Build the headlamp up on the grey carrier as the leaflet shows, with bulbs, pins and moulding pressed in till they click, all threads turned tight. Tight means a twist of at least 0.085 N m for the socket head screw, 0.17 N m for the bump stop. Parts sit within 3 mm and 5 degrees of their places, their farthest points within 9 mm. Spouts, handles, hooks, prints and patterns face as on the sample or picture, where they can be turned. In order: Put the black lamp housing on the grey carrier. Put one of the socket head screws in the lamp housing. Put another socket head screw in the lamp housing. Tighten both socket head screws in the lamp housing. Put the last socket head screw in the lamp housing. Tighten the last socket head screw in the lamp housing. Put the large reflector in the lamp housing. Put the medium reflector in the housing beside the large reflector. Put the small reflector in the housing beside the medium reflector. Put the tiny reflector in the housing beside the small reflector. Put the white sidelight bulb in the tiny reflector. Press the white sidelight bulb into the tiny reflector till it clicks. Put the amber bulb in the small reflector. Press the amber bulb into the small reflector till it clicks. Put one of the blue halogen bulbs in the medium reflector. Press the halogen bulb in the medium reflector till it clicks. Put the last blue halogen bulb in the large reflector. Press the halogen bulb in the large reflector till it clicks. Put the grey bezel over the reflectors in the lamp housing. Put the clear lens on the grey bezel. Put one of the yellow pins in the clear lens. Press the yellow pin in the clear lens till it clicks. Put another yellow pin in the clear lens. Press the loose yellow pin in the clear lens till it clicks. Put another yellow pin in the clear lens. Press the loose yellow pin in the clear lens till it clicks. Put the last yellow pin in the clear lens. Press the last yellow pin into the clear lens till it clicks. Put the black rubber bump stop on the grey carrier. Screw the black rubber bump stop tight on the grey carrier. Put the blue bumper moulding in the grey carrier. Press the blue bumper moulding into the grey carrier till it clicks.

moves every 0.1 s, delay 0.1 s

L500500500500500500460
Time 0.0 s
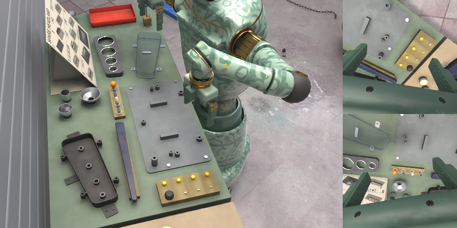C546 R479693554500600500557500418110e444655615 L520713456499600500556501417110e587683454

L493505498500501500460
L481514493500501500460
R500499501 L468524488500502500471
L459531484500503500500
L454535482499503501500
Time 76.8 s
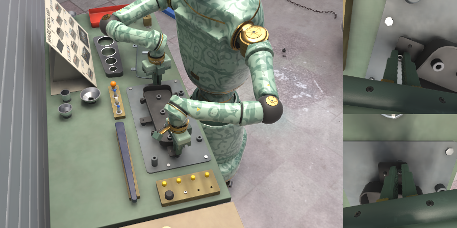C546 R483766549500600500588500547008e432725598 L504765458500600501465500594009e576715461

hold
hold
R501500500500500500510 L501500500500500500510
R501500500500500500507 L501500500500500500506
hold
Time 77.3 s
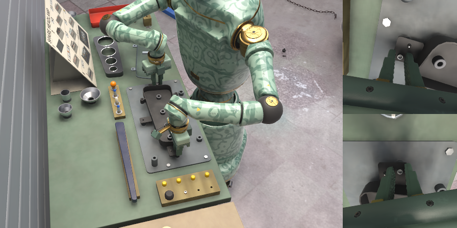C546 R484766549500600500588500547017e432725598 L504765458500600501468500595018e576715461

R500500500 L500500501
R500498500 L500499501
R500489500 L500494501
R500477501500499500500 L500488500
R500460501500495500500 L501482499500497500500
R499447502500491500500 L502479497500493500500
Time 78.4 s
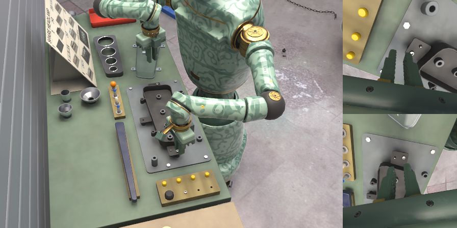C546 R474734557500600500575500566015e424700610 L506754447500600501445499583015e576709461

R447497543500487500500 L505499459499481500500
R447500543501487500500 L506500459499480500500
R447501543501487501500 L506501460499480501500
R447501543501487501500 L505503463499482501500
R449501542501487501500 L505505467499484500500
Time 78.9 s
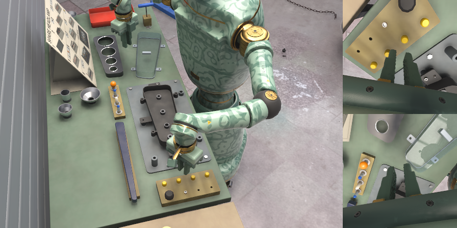C546 R446733578500600499558500582015e422697646 L509754426499600501419499559015e571709461

R458501535501489501500 L503508477499488500500
R469501526501492501500 L502510486498491500500
R483501514 L501507493
R494500505
R499500501 L500500500500500500500
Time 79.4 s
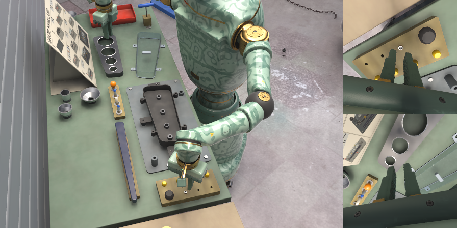C546 R430733590500600500545500589015e426697660 L511758417499600500411499545015e568710461

R500500501500500500500
hold
L500501500500500500509
L499510500
L499520500
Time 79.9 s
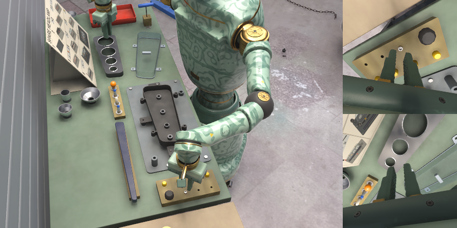C546 R430733591500600500545500589015e426697660 L511758417499600500411499545024e568710461

L500521501
L500515501
L500508501
hold
hold
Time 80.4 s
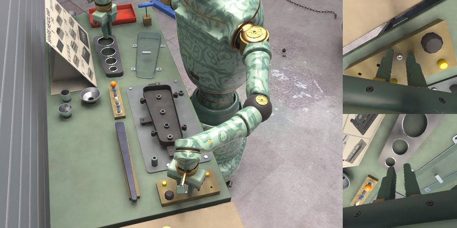C546 R430733591500600500545500589015e426697660 L510767417499600500410499545024e567714462

hold
L501499500500499500476
hold
hold
hold
L500495501
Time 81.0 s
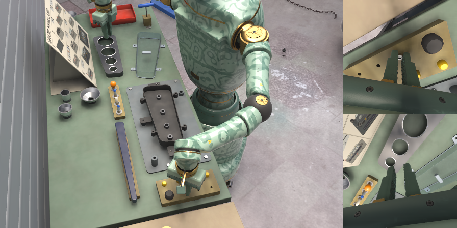C546 R430733590500600500545500589015e426697660 L510767417499600500410499544009e567714462

L500486500
L500477500500499500500
L499470501500496501500e500483499
L493471511500486500500
L481475527500472500500
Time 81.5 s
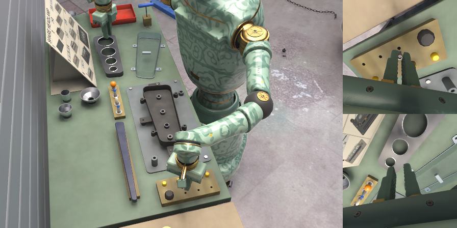C546 R430733590500600500545500589015e426696660 L510757417499600500408499539009e567710461

L470484541500463500500
L464493548501460500500
L462498551501459500500
L462500551501459501500
L462500551500458501500
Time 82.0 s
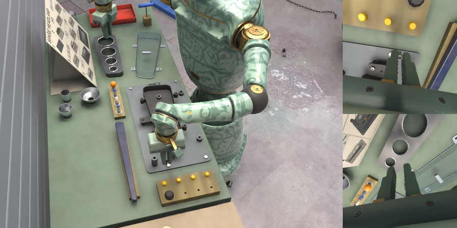C546 R430733590500600500545500589015e426696660 L491751442499600500406499467009e560703462

L462500551500458500500e471486508
L463499552501458500500e468483511
L465499553501458500500
L470498556501458501500
L480500559500459501500
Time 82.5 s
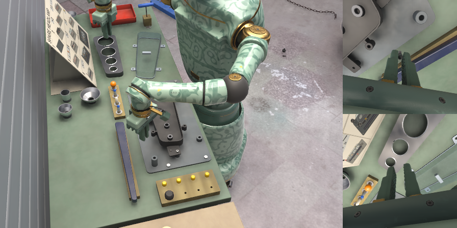C546 R430733590500600500545500589015e426696660 L473752466500600500448500415009e547696466

L491501560500459500500
L503503560501459500500
L509509550501464500500
L508517533501472500500
L505517516501482500500
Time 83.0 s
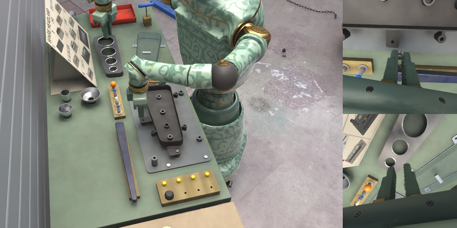C546 R430733591500600500545500589015e426696660 L471755494500600499514499401009e538688472

L502509506501491500500
hold
hold
hold
L500505500
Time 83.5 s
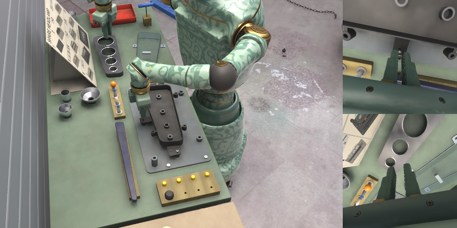C546 R430733591500600500545500589015e426696660 L471758497501600500526500403009e537689472

L501510500
L501511500500501501500
L500508500
L500507500
L501507501
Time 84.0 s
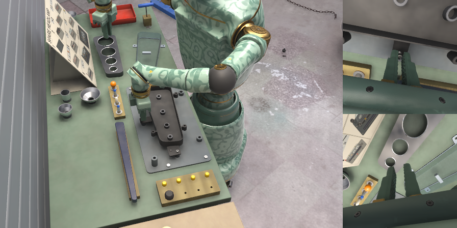C546 R430733591500600500545500589015e426696660 L471763497500600500525500403009e537692472

hold
L500501500
hold
hold
L500501500501522500500
L500501500501544500500
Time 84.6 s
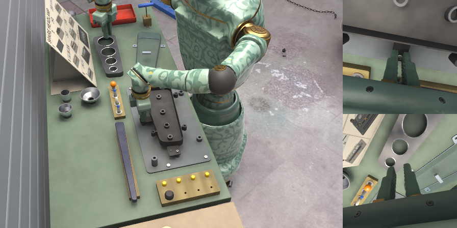C546 R430733591500600500545500589015e426696660 L471764497500600501514501401009e537694471

L500501501500554500500
L500501501500555500500
L500501501501556500500
L500501501501556500500e502513498
L500501501501556500500
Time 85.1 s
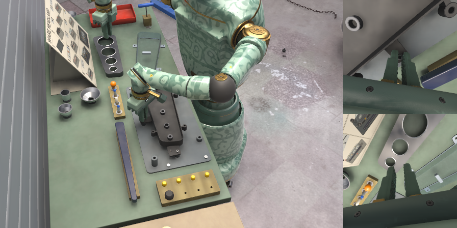C546 R430733590500600500545500589015e426696660 L471764497500600501426501433009e538701470

L500501501501556501500
L500501501501555501500
L500501501500555500500
L500501501500556500500
L500501501501556501500
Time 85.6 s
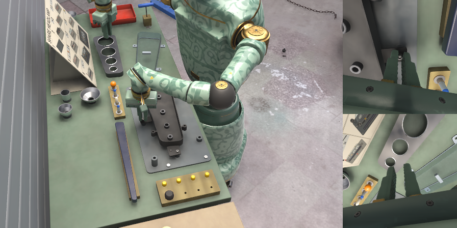C546 R430733590500600500545500589015e426696660 L471764497501600500403501526009e538708470

L500501501501556501500
L500501501501556500500
L500501501500556500500
L500501501501556501500
L500501501501556501500
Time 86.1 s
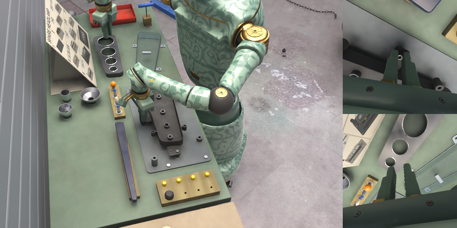C546 R430733591500600500545500589015e426696660 L471764497501600500469500595009e538716471

L500501501501556501500
L500501501501556501500
L500501501500552500500
L500501501500533500500
L500501501501514500500
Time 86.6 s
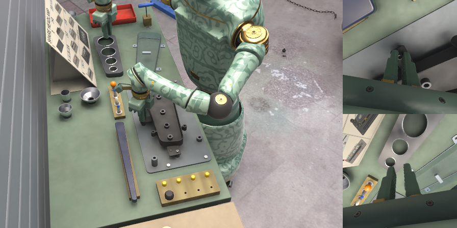C546 R430733591500600500545500589015e426696660 L471764497501600500550500586008e538721472

hold
hold
L500501501500500500510
L500501501500500500506
hold
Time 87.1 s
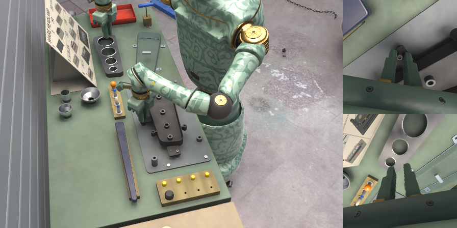C546 R430733591500600500545500589015e426696660 L471764497501600500555500584015e538723473

hold
L501499500500496500500
L501499500500477500500
L501499500500457500500
L500499500500446500500
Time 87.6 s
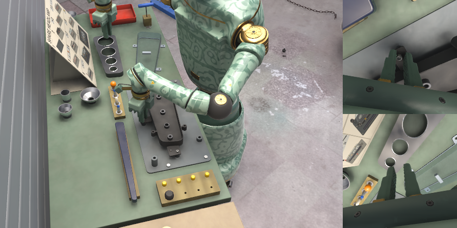C546 R430733591500600500545500589015e426696660 L471764497501600500526500596014e538720472

L500499500500444500500
L500499500500444500500
L501500500500443500500
L501500500500443500500
L501499500500444500500
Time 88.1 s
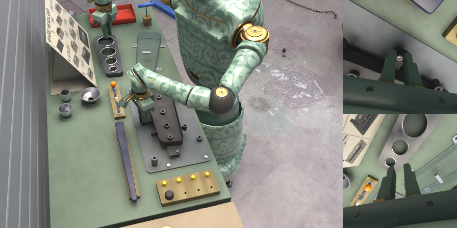C546 R430733591500600500545500589015e426696660 L471765497500600501432500573014e538712470

L500499500500444500500
L500499500500444499500
L501499500500444499500
L501499500500444500500
L501500500500443500500
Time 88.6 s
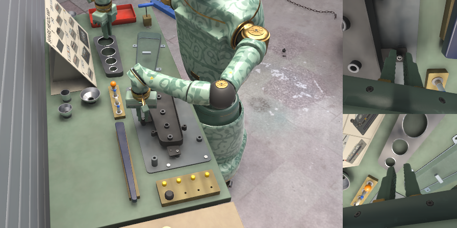C546 R430733591500600500545500589015e426696660 L471764497500600501400500490014e538706470

L500500500500443499500
L500499500500443499500
L500499500500443500500
L501499500500443500500
L501499500500444500500
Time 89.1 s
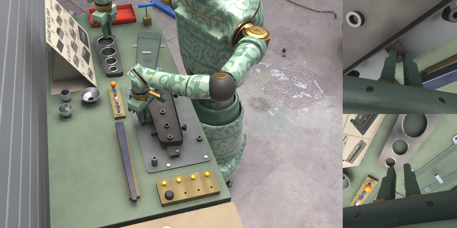C546 R430733591500600500545500589015e426696660 L471764497500600501466501406014e537697471

L501499500500444499500
L501500500500443499500
L500499500500444500500
L500499500500444500500
L501499500500443500500
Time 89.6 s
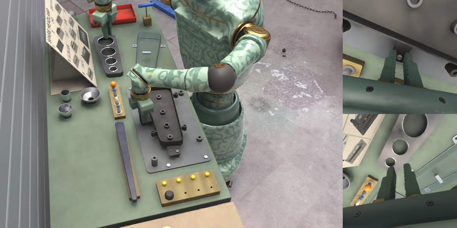C546 R430733590500600500545500589015e426696660 L471764497500600501562501422014e536689473

L501500500500443500500
L501499500500443500500
L501499500500447500500
L500499500500466500500
L500499500500487500500
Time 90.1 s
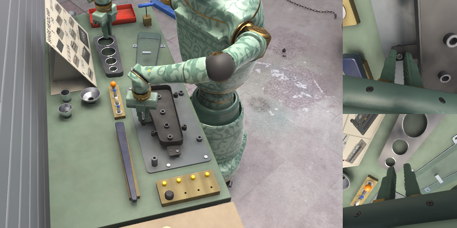C546 R430733591500600500545500589015e426696660 L471764496500600501600500500014e535681476

hold
hold
L500499502
L500499503
hold
hold
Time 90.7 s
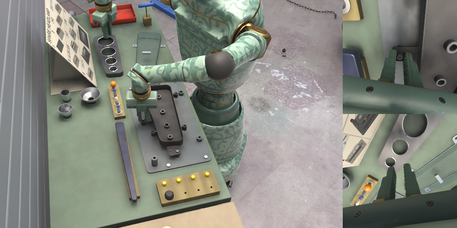C546 R430733591500600500545500589015e426696660 L471764497500600501600500502014e534681476

hold
L501500501500500500486
hold
hold
hold
L501500501500512500500e500500500
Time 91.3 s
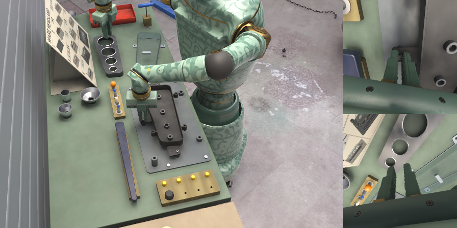C546 R430733590500600500545500589015e426696660 L471764497500600501600500502008e534681476

L500500501500533500500
L500500501500549500500
L500500501500555500500
L500500501500556500500
L500500501500556500500
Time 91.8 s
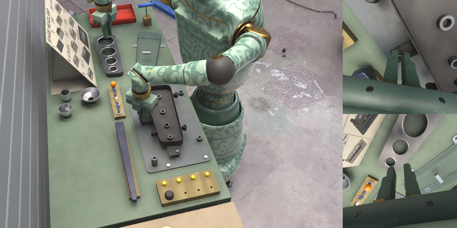C546 R430733590500600500545500589015e426696660 L471764497500600500578500438008e536687473

L500500501500557500500
L500500501500556500500
L500500501500556500500
L500500502500556500500
L500500502500556500500
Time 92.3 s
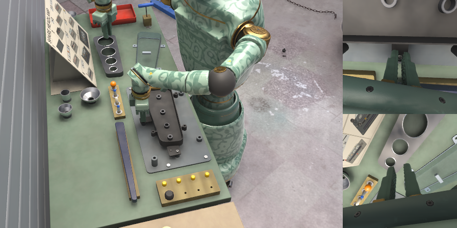C546 R430733590500600500545500589015e426696660 L471764497500600500489500401008e537696471

L500500502500556501500
L500500502501556501500
L500500502501556500500
L500500502500556500500
L500500502500555501500
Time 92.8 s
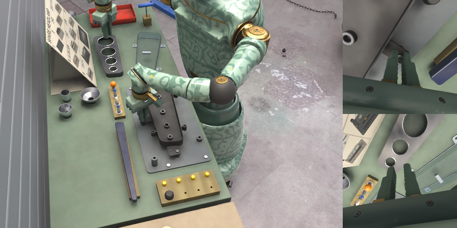C546 R430733590500600500545500589015e426696660 L471764497500600500415500448008e538703470

L500500502501556500500
L500500502501556500500
L500500503501556501500
L500500503501556501500
L500500503501556501500
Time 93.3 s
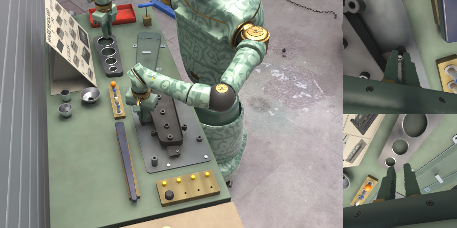C546 R430733590500600500545500589015e426696660 L471764497500600500410500543008e538710470

L500500503501556501500
L500500503501556500500
L500500503501556500500
L500500503501556501500
L500500503501556501500
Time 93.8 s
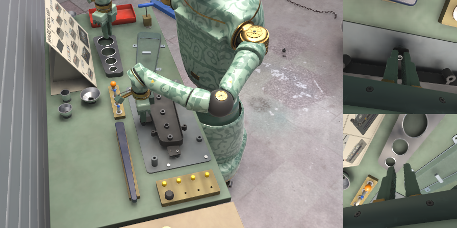C546 R430733590500600500545500589015e426696660 L471764497501600500498500600008e538719472

L500500503501557500500
L500500503501556500500
L500499503501544500500
L500499503501523500500
hold
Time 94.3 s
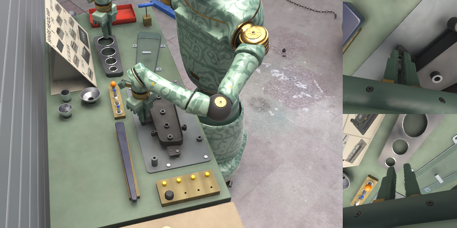C546 R430733590500600500545500589015e426696660 L471764497501600500576500565008e537725473

hold
L500499503501500500510
L500499503501500500506
hold
hold
